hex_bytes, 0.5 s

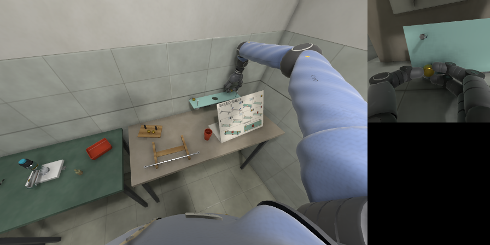R 422 622 955, -2 99 11, -98 1 -20, 14, tips 0 -22 159, 15 16 160, -15 15 159. Base. Camera 789, 0 74 68, 100 0 0

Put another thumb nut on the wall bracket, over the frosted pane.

7FD7F9806800800800D9C800774824800876811800852803800800800
